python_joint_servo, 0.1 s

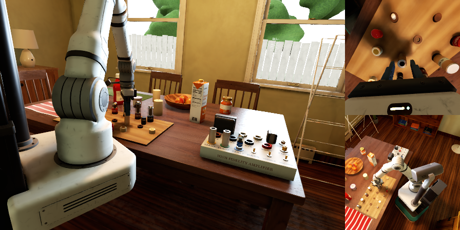R joints -45 28 120 1 32 66, 374 318 76, -1 0 -100, 36 93 0, 43. Torso joints 437. Base. Camera -117 -536 400, 65 69 -32, 74 -67 6
arm.servo_j([-0.789, 0.485, 2.099, 0.009, 0.565, 1.147])
arm.gripper.move(0.043)
torso.move(0.437)
base.move(0.000, 0.000, 0.000)

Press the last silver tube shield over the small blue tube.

arm.servo_j([-0.789, 0.514, 2.103, 0.009, 0.531, 1.147])
